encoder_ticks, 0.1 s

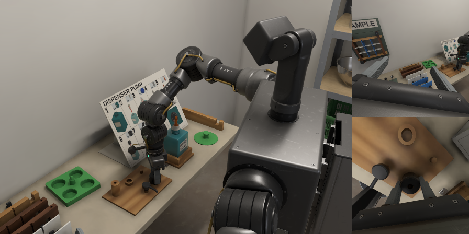R joints 91 29 -124 101 -56 -6 -59, 491 -243 811, 0 0 -100, 63 -78 0, 45. L joints -12 47 55 139 -59 9 -117, 423 391 1168, 83 -56 -7, -54 -76 -36, 110. Torso joints 755. Camera 14 769 1758, 31 -80 -52, -93 -37 1
3080,2376,632,3196,1405,1983,1380,45,1914,2586,2672,3625,1375,2145,722,110,755

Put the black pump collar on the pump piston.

3097,2381,634,3212,1397,1990,1369,39,1914,2586,2673,3626,1375,2146,722,110,755
